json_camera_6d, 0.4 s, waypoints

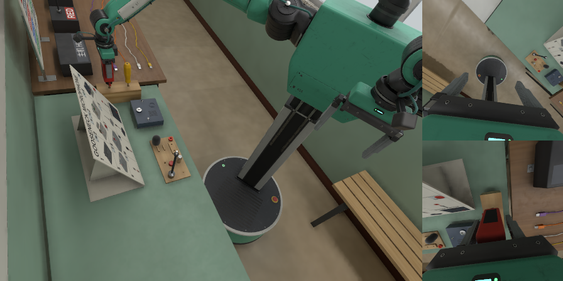R -448 -304 1020, -25 60 76, -46 -76 46, 60. L 302 -5 540, -25 61 76, -83 -54 16, 110. Base. Camera 866, 25 -61 -76
{"right": {"position": [-0.448, -0.304, 1.020], "rotation": [-0.856, 0.232, -0.463, -0.456, -0.762, 0.460], "gripper": 0.060}, "left": {"position": [0.302, -0.005, 0.540], "rotation": [-0.506, 0.587, -0.633, -0.827, -0.538, 0.162], "gripper": 0.110}, "base": [0.000, 0.000, 0.000]}

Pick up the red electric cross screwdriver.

{"right": {"position": [-0.449, -0.302, 1.023], "rotation": [-0.855, 0.232, -0.463, -0.455, -0.762, 0.460], "gripper": 0.060}, "left": {"position": [0.302, -0.005, 0.540], "rotation": [-0.505, 0.586, -0.633, -0.827, -0.539, 0.161], "gripper": 0.110}, "base": [0.000, 0.000, 0.000]}
